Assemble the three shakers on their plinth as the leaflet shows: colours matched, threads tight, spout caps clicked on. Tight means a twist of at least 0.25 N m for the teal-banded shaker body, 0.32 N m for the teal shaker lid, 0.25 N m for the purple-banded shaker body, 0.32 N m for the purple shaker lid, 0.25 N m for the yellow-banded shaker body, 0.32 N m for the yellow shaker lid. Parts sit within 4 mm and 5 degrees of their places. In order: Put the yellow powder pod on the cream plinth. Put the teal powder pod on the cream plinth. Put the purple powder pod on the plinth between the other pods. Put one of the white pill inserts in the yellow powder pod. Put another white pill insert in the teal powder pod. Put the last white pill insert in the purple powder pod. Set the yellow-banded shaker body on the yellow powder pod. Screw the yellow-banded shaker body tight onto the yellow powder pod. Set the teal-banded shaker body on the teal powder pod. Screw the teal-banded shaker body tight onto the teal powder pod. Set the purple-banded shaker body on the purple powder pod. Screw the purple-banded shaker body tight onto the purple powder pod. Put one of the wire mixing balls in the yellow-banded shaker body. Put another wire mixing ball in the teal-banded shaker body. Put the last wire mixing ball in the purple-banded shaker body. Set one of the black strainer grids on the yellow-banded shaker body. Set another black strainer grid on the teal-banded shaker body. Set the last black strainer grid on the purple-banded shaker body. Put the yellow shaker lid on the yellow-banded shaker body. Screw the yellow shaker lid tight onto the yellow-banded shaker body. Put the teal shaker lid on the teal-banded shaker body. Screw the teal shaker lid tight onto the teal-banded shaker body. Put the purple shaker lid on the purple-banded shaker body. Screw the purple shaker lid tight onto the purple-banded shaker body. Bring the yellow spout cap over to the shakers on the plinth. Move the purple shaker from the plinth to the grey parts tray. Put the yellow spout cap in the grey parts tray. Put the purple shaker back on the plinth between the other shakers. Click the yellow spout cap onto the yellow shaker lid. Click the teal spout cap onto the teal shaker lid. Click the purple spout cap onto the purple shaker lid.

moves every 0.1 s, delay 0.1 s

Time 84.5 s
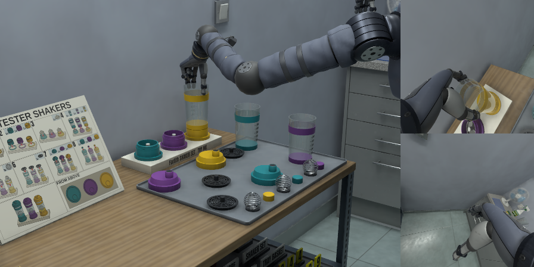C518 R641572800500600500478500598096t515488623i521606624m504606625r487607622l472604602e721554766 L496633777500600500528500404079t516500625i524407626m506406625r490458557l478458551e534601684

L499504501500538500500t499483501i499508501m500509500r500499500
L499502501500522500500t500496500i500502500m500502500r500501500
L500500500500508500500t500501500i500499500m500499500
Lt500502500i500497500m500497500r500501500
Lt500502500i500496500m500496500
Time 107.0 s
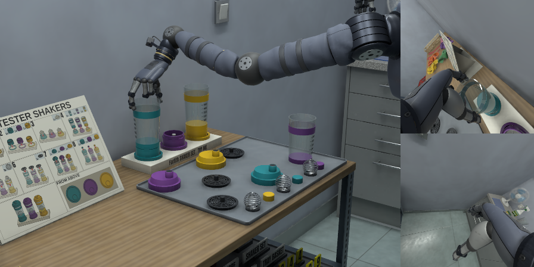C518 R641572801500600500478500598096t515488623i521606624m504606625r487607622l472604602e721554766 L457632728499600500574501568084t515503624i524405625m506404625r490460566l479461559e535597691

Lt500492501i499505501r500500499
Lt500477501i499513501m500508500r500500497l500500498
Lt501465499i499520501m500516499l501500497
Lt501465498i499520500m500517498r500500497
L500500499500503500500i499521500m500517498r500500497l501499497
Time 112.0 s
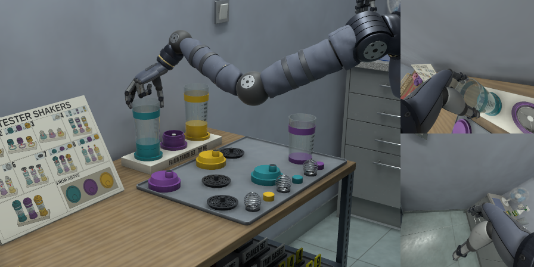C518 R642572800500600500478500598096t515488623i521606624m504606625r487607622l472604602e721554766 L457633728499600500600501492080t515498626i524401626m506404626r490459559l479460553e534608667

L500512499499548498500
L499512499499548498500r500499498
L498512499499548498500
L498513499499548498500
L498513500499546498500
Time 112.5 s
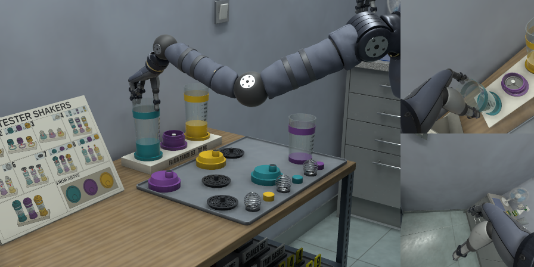C518 R642572800500600500478500598096t515488623i521606624m504606625r487607622l472604602e721554766 L457633728498600500557501418080t518498626i523401626m505404626r490458556l478459551e531602663

L499513500499536498500t494463498i500520503r499499499l500499500
L500513500499520499500
Lt492463498
Lt499460498i499520503m501517499
hold
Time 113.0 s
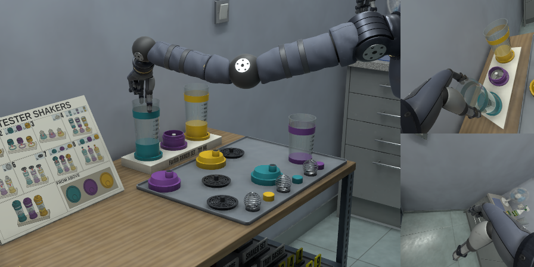C518 R642572800500600500478500598096t515488623i521606624m504606625r487607622l472604602e721554766 L457633728499600502520502402080t518498626i523401626m505405626r490457556l478458551e529595670

L499510500t499478501i500511502m501509500
L499506501t500498500i500501500m500501500
L500503501t500501500i500499500m500499500
L500502500498501499500t499502500i500498500m500498500
Lt499502500m500497500
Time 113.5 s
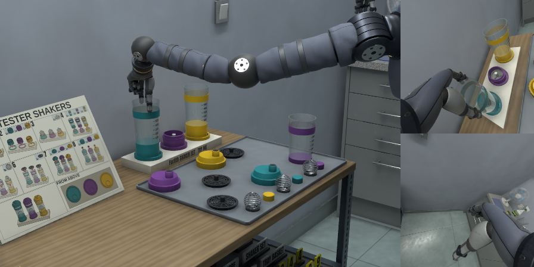C518 R641572801500600500478500598096t515488623i521606624m504606625r487607622l472604602e721554766 L456633728499600500519501402086t519501626i523398626m505403626r490457556l478458551e528594670

Lt498504499m500492500r500501502l500501501
Lt497506499i500498500m501492500r500501504l501502503
L500501501t496507498i500497499l501503504
L500500500t496507497i501496498r500501506l501501505
Lt496505498i500497499r500500504
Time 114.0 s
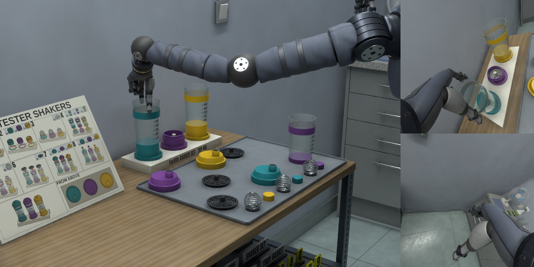C518 R641572801500600500478500598096t515488623i521606624m504606625r487607622l472604602e721554766 L457633728500600500518500402096t516511623i523396625m506394626r490458560l479461555e528594671

L500499500t499502500i500499500r500500503l501501503
Lt501499500r500500502l500500502
Lt501498501r500500502l500500502
L500497500r500500502
L500491500r500501501
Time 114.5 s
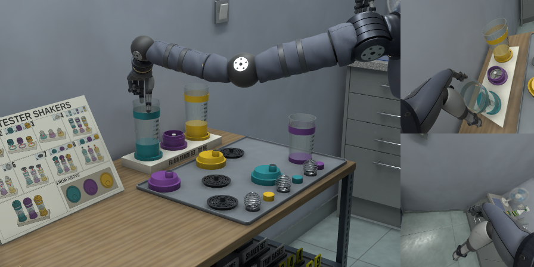C518 R641572801500600500478500598096t515488623i521606624m504606625r487607622l472604602e721554766 L457633728500600500518500402096t515512623i523395624m506394626r490459565l478461559e528594671

L506484500501501500500r500501501
L518478500501505500500
L532480501500509500500
L547491502500513500500
L556502503500515499500e512531479
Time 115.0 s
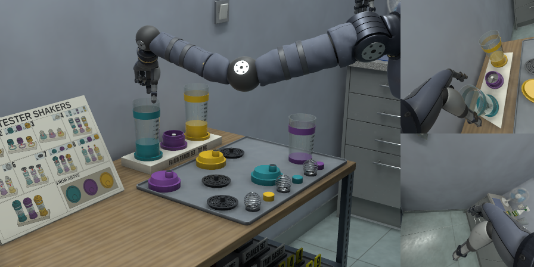C518 R641572801500600500478500598096t515488623i521606624m504606625r487607622l472604602e721554766 L466624729499600500509500400096t515512623i523395625m506394626r490460566l478461559e530599662

L558507503500516499500
L558508503500516499500
L559508503499516499500
L559507503499516499500
L558507503500516499500
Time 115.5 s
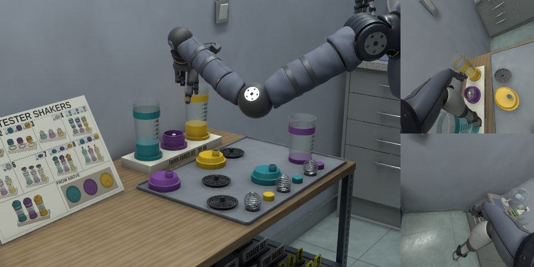C518 R641572801500600500478500598096t515488623i521606624m504606625r487607622l472604602e721554766 L498628730499600500479500402096t515512623i523395625m506394626r490460566l478461559e538615654

L558507503500516499500
L558507503500516499500
L559507503500517499500
L559507504500517499500
L558506504500516499500e504504494
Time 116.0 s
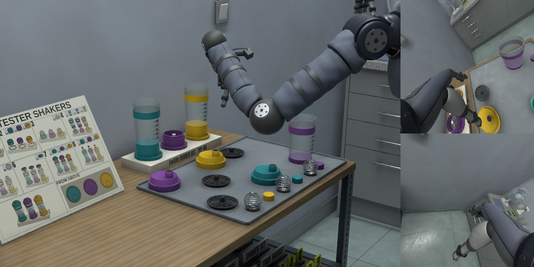C518 R641572801500600500478500598096t515488623i521606624m504606625r487607622l472604602e721554766 L529631732499600500451499413096t515512623i523395625m506394626r490460566l478461559e545623651

L558507503500516499500e502501494
L558507503500516499500
L558507504500516498500
L558507504500516499500
L557506504500516499500
